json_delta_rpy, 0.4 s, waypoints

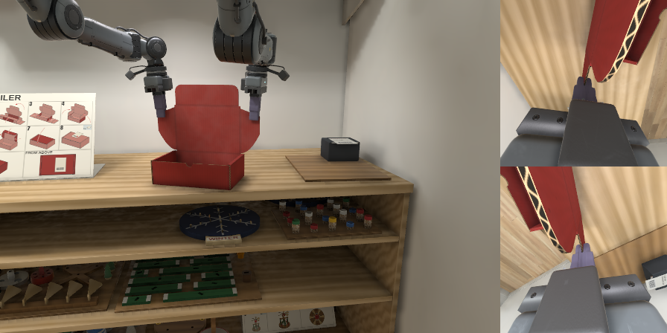R 597 -219 200, 3 6 -100, 99 -11 2, 2. L 629 99 200, 2 -7 -100, -100 8 -2, 2. Base. Camera -542 -363 324, 96 13 -24, 14 -99 0

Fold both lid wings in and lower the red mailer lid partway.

{"right": {"position": {"x": -13.2, "y": 3.0, "z": -0.5}, "rotation": {"roll": 0.7, "pitch": -0.8, "yaw": -14.0}, "grip": 0.00}, "left": {"position": {"x": -13.5, "y": -0.6, "z": -0.8}, "rotation": {"roll": -0.7, "pitch": -0.9, "yaw": 13.9}, "grip": 0.00}, "base": {"forward": 0.3, "left": -0.3, "turn_left": 0.0}}
